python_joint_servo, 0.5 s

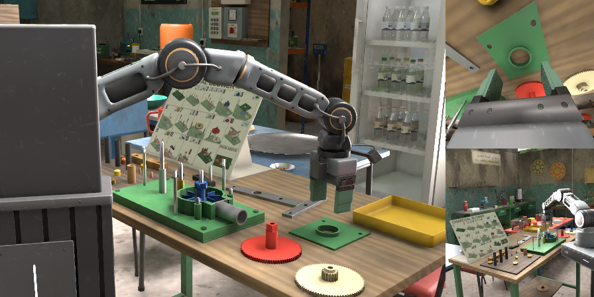R joints 99 58 57 0 66 -24, -33 -596 80, 0 1 -100, -97 -26 -1, 72. Torso joints 474. Base. Camera -1087 -108 474, 95 -22 -24, -22 -97 1
arm.servo_j([1.726, 1.008, 0.992, 0.002, 1.150, -0.415])
arm.gripper.move(0.072)
torso.move(0.474)
base.move(0.000, 0.000, 0.000)

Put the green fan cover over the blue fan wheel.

arm.servo_j([1.728, 1.100, 0.990, 0.002, 1.060, -0.417])
